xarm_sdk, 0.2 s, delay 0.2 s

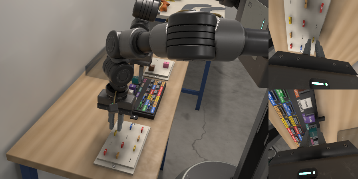R 521 -44 77, 0 0 -100, 97 -26 0, 25. L 583 236 50, 0 0 -100, 96 -26 0, 16. Camera 551 938 639, -2 -85 -53, -100 -1 7
right.set_servo_cartesian([520.6, -44.1, 77.0, -179.9, 0.1, 74.9])
right.set_gripper_position(191)
left.set_servo_cartesian([582.5, 235.8, 50.4, -179.9, 0.0, 74.7])
left.set_gripper_position(123)

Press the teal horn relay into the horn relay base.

right.set_servo_cartesian([521.4, -43.4, 75.8, -180.0, 0.0, 74.9])
right.set_gripper_position(0)
left.set_servo_cartesian([582.3, 236.3, 49.2, -180.0, -0.1, 74.7])
